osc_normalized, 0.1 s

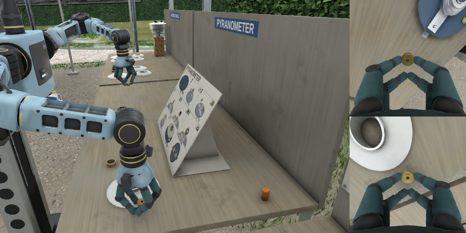R 427 -548 43, 0 0 -100, 87 -49 0, 20, tips 18 -18 131, 19 18 131, -19 7 127, -19 -6 127. L 418 230 147, 0 0 -100, -85 -52 0, 19, tips 19 17 130, 19 -18 131, -19 -7 127, -19 7 127. Base. Camera 436 -1040 498, 16 90 -41, 98 -19 -3

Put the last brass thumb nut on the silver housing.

[-0.002, 0.131, 0.046, -0.003, 0.004, 0.068, 0.91, 0.000, 0.000, 0.000, 0.000, 0.000, 0.000, 0.000, 0.000, 0.000, 0.000, 0.000, 0.000, -0.012, -0.032, -0.007, -0.012, -0.003, 0.029, 0.92, 0.000, 0.000, 0.000, 0.000, 0.000, 0.000, 0.000, 0.000, 0.000, 0.000, 0.000, 0.000, 0.000, 0.000, 0.000]
